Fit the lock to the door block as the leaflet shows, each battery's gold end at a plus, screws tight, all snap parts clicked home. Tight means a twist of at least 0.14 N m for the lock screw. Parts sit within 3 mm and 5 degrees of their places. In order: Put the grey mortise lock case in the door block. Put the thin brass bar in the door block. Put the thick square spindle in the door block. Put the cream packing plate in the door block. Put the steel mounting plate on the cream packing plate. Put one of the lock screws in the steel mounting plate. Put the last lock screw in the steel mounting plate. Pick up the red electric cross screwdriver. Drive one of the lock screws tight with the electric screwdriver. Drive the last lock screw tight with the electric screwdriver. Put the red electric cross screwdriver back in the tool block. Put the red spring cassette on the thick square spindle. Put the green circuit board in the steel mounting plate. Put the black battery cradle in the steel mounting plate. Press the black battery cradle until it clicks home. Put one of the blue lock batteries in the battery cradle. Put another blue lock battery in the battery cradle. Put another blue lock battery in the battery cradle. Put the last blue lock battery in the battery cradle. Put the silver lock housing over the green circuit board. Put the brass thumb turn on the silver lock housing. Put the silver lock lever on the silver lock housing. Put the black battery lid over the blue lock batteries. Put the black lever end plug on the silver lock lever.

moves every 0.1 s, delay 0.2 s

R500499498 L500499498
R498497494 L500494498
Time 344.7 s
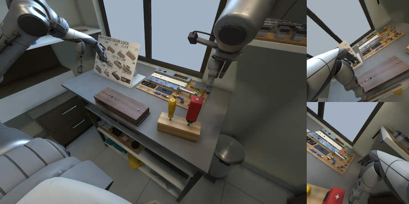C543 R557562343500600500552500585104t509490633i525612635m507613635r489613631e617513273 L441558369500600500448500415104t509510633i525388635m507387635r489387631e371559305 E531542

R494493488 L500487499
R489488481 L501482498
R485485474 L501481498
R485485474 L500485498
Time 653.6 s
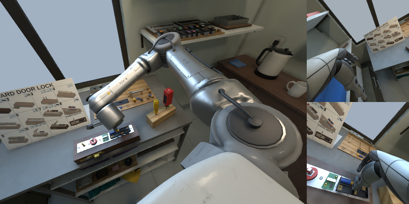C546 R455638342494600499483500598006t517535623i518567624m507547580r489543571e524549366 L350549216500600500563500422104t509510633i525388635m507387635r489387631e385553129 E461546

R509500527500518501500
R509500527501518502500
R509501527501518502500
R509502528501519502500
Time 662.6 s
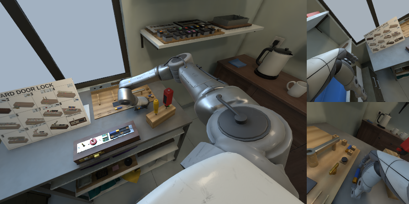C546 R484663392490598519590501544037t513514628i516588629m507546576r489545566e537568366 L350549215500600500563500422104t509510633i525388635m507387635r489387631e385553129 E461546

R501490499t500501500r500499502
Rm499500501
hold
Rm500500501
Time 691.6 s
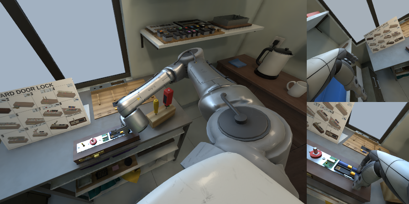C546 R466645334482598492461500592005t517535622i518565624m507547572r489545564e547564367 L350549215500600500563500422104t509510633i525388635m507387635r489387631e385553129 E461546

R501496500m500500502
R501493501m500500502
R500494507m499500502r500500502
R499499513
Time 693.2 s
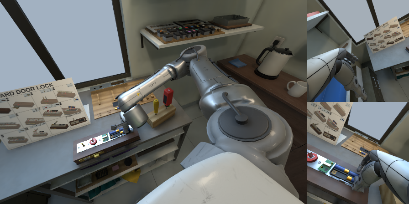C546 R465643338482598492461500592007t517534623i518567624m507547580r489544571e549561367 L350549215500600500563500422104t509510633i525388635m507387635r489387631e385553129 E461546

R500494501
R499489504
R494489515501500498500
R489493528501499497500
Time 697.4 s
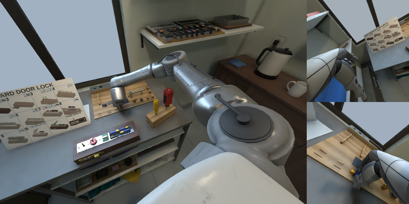C546 R444661389499600500460500592000t518539623i519563624m507547577r489544569e530566365 L350549215500600500563500422104t509510633i525388635m507387635r489387631e385553129 E461546

Rt501509496m500500497r500500497
R501496500t501509496m500500497r500500497
R501490500t501509497m500500497r500501497
R502484494
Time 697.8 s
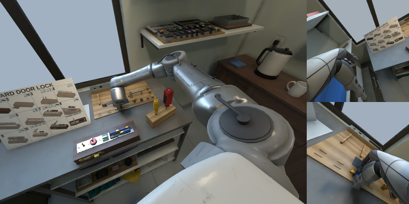C546 R444661389499600500460500592000t518539623i519563624m507547573r489544565e531566365 L350549215500600500563500422104t509510633i525388635m507387635r489387631e385553129 E461546

R504480485500500501500t501509497m500500497r500501497
R507478474499500502500
R509477462498500503500
R510478455498500504500t501509496m500501498r500501499
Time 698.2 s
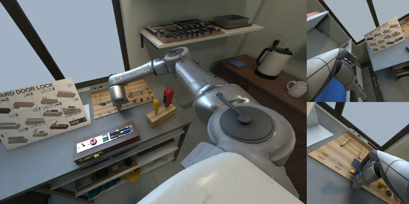C546 R445653383498600500460499592000t518539623i519563624m507547570r489545562e534561366 L350549215500600500563500422104t509510633i525388635m507387635r489387631e385553129 E461546

R510481452498500504500
R511483451497499504500e505491501
R511484451497499504500e504494501
R511485451497500504500
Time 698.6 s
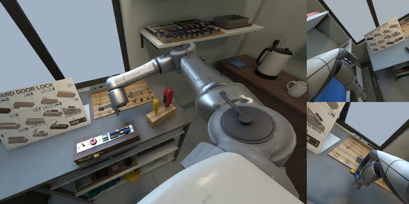C546 R448645363491600497460499592000t518539623i519563624m507548568r489546561e538557367 L350549215500600500563500422104t509510633i525388635m507387635r489387631e385553129 E461546

R510486450497500504500
R510488450497499504500
R510491452498499504500
R509495459498500503500
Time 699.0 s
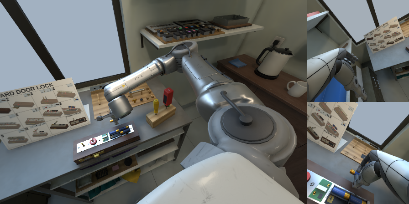C546 R452639343484599494459499591000t518539623i519563624m507548568r489546561e538558367 L350549215500600500563500422104t509510633i525388635m507387635r489387631e385553129 E461546

R507500470498500502500
R505505482
R503508492
R501508497
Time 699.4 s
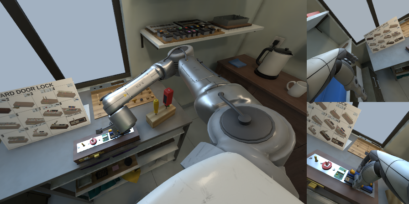C546 R454638330481598492459500591000t518539623i519563624m507548568r489546561e535562367 L350549216500600500563500422104t509510633i525388635m507387635r489387631e385553129 E461546

hold
hold
R501499500500500501500
hold
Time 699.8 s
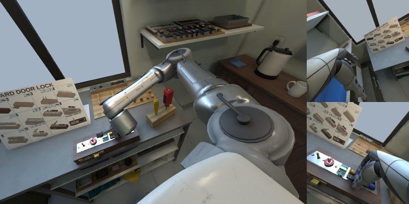C546 R454641329481598492459500591000t518539623i519563624m507548568r489546561e534563366 L350549216500600500563500422104t509510633i525388635m507387635r489387631e385553129 E461546

hold
R501500501499501502500
R501501501498501503500
R501503500
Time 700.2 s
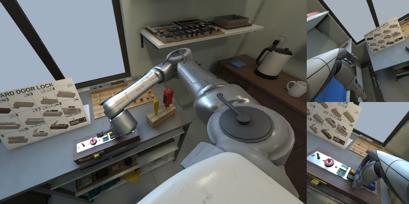C546 R454641329480597491460500592000t518539623i519563624m507548568r489546561e535564366 L350549216500600500563500422104t509510633i525388635m507387635r489387631e385553129 E461546

R501505499
R501505499500500501500
R502504500
R503503501
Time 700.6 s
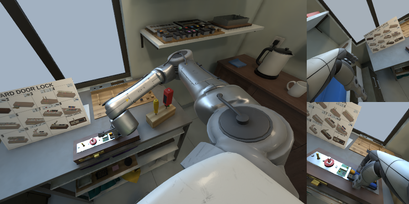C546 R454643329478597490460500592000t518539623i519563624m507548568r489546561e536566366 L350549215500600500563500422104t509510633i525388635m507387635r489387631e385553129 E461546

R504502502500500499500
R503501501502500495500
R501500499505500490500
R500501499506500488500
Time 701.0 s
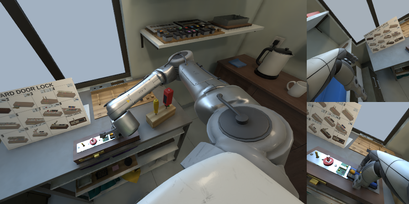C546 R455644329480598491460500592000t518539623i519563624m507548568r489546561e535566366 L350549216500600500563500422104t509510633i525388635m507387635r489387631e384553129 E461546

R499502499505500490500
R500501499502500494500
hold
R501500500500500500500
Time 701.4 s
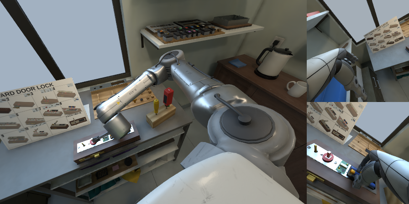C546 R455645329494600497460500592000t518539623i519563624m507548568r489546561e527565365 L350549216500600500563500422104t509510633i525388635m507387635r489387631e385553129 E461546

hold
Rt501509496i501494498m500501500r500501500
Rt500504498i500497499
Rt500499500i500501500m500499500r500499500
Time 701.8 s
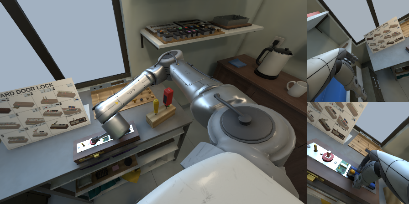C546 R455645329494600497460500592000t518539623i519563624m507548568r489546561e526565365 L350549216500600500563500422104t509510633i525388635m507387635r489387631e385553129 E461546

Rm500499500r500499500
Rt500499500
Ri500502500
Rt500498500i500503500
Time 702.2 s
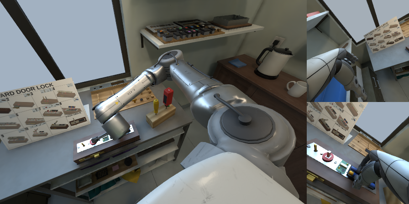C546 R455645329494600497460500592001t518538623i519563623m507547568r489546561e526565365 L350549216500600500563500422104t509510633i525388635m507387635r489387631e385553129 E461546

Rt499497500i499505501
Ri499505501
Ri499505501
hold
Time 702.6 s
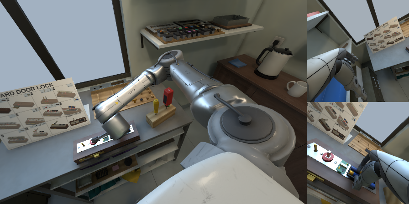C546 R455645329494600497460500592005t517535623i519566623m507547568r489546561e526565365 L350549216500600500563500422104t509510633i525388635m507387635r489387631e385553129 E461546

R501497500
R501493500i499503501
R499493504t500499500i500501501m500500501r500500501
R495497510i500498500m500499506r500499505
R495502509i500497500r500499506
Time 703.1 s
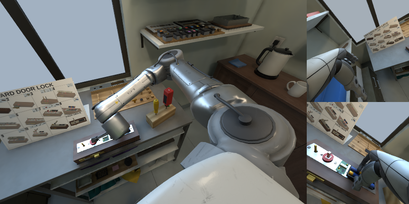C546 R455643329494600497460500592007t517535623i518570624m507547568r489546561e526563365 L350549216500600500563500422104t509510633i525388635m507387635r489387631e385553129 E461546

R499506504m500500507r500499506
R501507500i500499500m500501507r500499506
R501505499t500501500m500500503
R501504500m500500502
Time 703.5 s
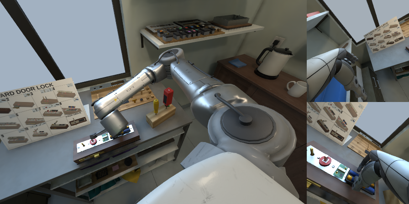C546 R453645332494600497460500592006t517534622i518567624m507547575r489544567e527564365 L350549216500600500563500422104t509510633i525388635m507387635r489387631e385553129 E461546

Rm500500502
R501499501t500499501
R501493500
R501492500t500499501
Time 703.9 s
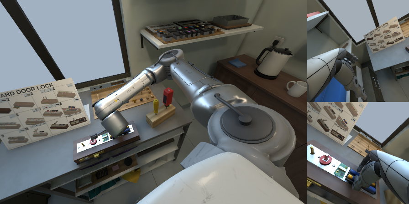C546 R453645332494600497460500592005t517535621i518567624m507547579r489544571e526564365 L350549216500600500563500422104t509510633i525388635m507387635r489387631e384553130 E461546

hold
hold
hold
R501495500
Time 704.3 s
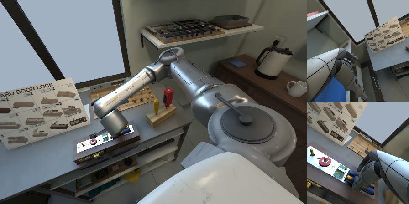C546 R453643332494600497460500592006t517534623i518567624m507547580r489544571e527563365 L350549215500600500563500422104t509510633i525388635m507387635r489387631e385553129 E461546

R501492500
hold
hold
R502499500
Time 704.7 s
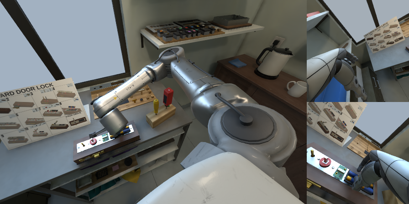C546 R453641332494600497460500592006t517534623i518567624m507547580r489544571e527561365 L350549216500600500563500422104t509510633i525388635m507387635r489387631e385553129 E461546

hold
R501497500500501500500
R499489496501504499500
R497479491501507498500
R495467486501512497500
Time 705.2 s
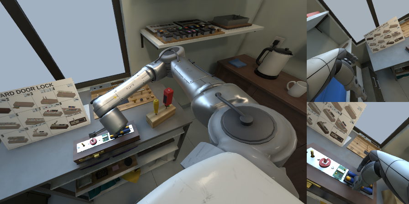C546 R453640332494600497461500592006t517534623i518567624m507547580r489544571e525561365 L350549216500600500563500422104t509510633i525388635m507387635r489387631e385553129 E461546

R494460483501515496500e463477492
R494463484501513497500e464470491
R496472487501510497500
R499484493e482481494
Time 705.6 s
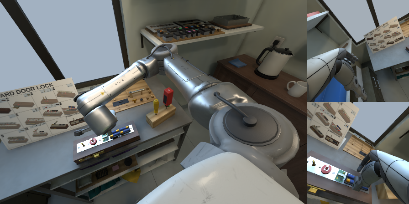C546 R450627326498600500478500598006t517534623i518567624m507547580r489544571e512552362 L350549215500600500563500422104t509510633i525388635m507387635r489387631e385553129 E461546

hold
hold
hold
B501500500
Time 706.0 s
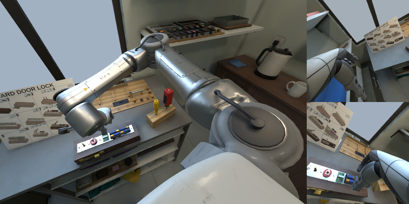C546 R450621324500600500484500599006t517534623i518567624m507547580r489544571e508548361 L350549216500600500563500422104t509510633i525388635m507387635r489387631e385553129 E461546

B508498500
B520495500
B533492500
B542490500
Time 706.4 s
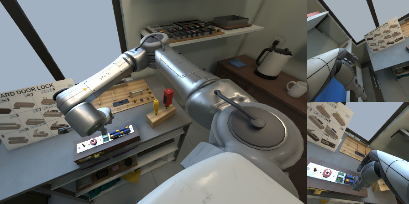C546 R449621325500600501484499599006t517534623i518567624m507547580r489544571e507548364 L350549216500600500563500422104t509510633i525388635m507387635r489387631e384553132 E461546

B546488500
B544489500
B537491500
B525494499
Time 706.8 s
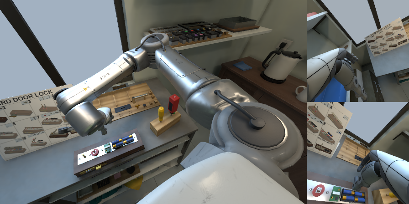C546 R450622324500600500484500599006t517534623i518567624m507547580r489544571e508548362 L350549216501600500563499422104t509510633i525388635m507387635r489387631e384553131 E461546

B511497499
hold
hold
Ri500501501m500500501 B500500500
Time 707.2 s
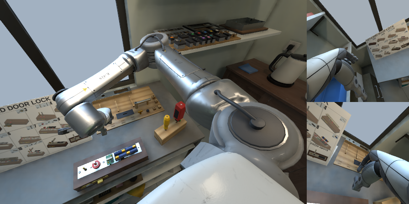C546 R450621323500600500484500599006t517534623i518567624m507547580r489544571e509547359 L351549215500600500563499422104t509510633i525388635m507387635r489387631e386554128 E461546

Rt498492506i499511508m499501512
Rt495477512i502527513m498514536
Rt493463510i506538509m497543550
Rt494466504i505529502m500562540
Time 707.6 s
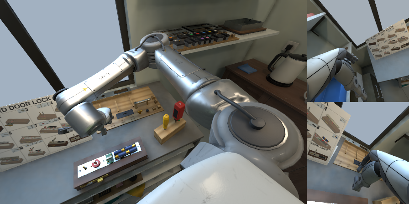C546 R450621324500600500484500599014t516530627i517575630m506546588r489544571e508548361 L350549216500600500563500422104t509510633i525388635m507387635r489387631e385553129 E461546

Ri506514498m502546517
Rt499490498i503506498m502527502
Ri502504499
hold
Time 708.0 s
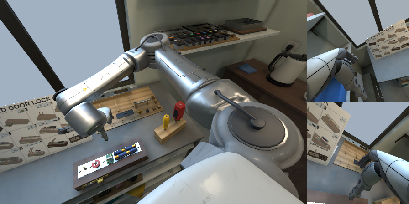C546 R450621324500600500484500599098t509493634i524609635m506606635r489544571e508548361 L350549216500600500563500422104t509510633i525388635m507387635r489387631e385553129 E461546

R501500502t500503500i500494500m500495500
R499501508500499500500t501507501i500490501m500490501e501488500
R497502517t502510500i500489500m500488500e504483501
R494504528500498500500t502510500i500490500m500488500
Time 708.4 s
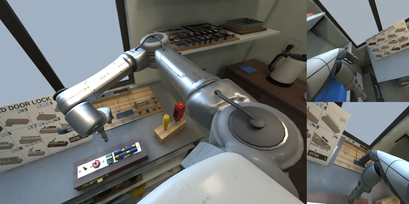C546 R449622325500600500484500599100t509492633i525608635m506609635r489544571e509546361 L350549216500600500563500422104t509510633i525388635m507387635r489387631e385553129 E461546

R491507539500497501500t502510500i500495500m500495500
R489509548500496501500t501505500i500495500m500496500
R488509553501496501500t500501500i500499500m501500500
R487509554501496501500t500504500i500497500m500497500
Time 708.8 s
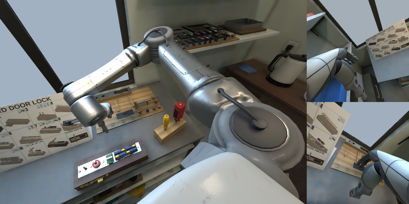C546 R446625338500600500480500598076t511505634i525597635m506597635r489544571e516543363 L350550216500600500563500422104t509510633i525388635m507387635r489387631e385553129 E461546

R486510554501496501500t500501500m500499500
R486511554501495501500t500502500
R487511555501495501500m500499500
R488511555501496501500t500501500
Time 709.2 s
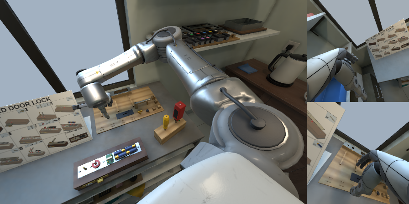C546 R439629361500600501475499597071t512507634i525594635m507595635r489544571e521545365 L350549215500600500563500422104t509510633i525388635m507387635r489387631e385553129 E461546

R487511554501496501500
R487512554501496502500
R487512554501496502500
R487512554501496502500
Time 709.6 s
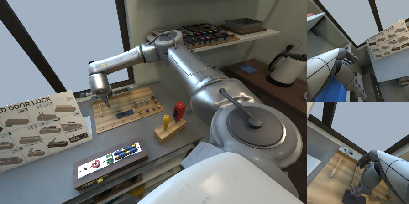C546 R433634383501600501468499595070t512508634i525594635m507594635r489544571e521549365 L350549215500600500563500422104t509510633i525388635m507387635r489387631e385554129 E461546

R487513553502496502500
R487514552502496502500
R488515546501496501500
R491514535501497501500
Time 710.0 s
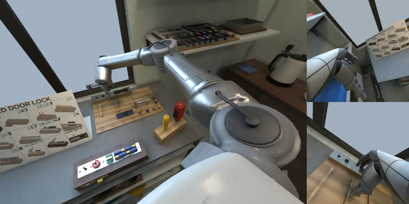C546 R427640406500600501463499593070t512508634i525594635m507594635r489544571e515558362 L350549215500600500563500422104t509510633i525388635m507387635r489387631e385554129 E461546

R495513523
R499512511502499502500
R501510503
hold
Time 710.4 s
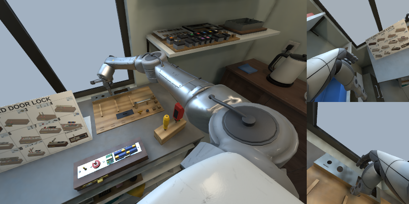C546 R423646420500600501459499591070t512508634i525594635m507594635r489544571e508566358 L350549215500600500563500422104t509510633i525388635m507387635r489387631e385554129 E461546

R501501499
hold
hold
hold
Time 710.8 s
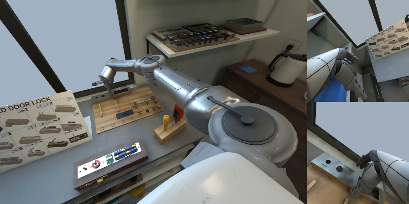C546 R423648420499600502459497591070t512508634i525594635m507594635r489544571e507567358 L350549215500600500563500422104t509510633i525388635m507387635r489387631e385554129 E461546

R501502500
R501505501
R501510500
R501514499
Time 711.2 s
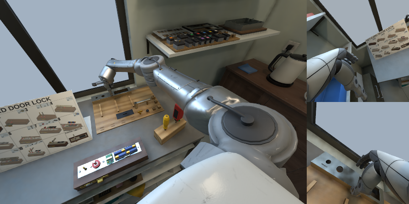C546 R423649421499600502459497591070t512508634i525594635m507594635r489544571e507568358 L350549215500600500563500422104t509510633i525388635m507387635r489387631e385554129 E461546

R501516499
R501514500
R501511499
R502506499
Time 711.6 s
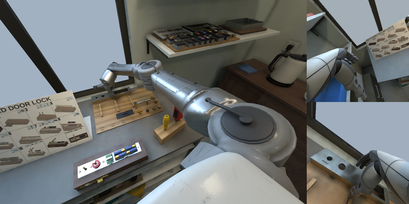C546 R423656420499600502459497591070t512508634i525594635m507594635r489544571e504573355 L350549215500600500563500422104t509510633i525388635m507387635r489387631e385554129 E461546

hold
R502499499
hold
hold
hold
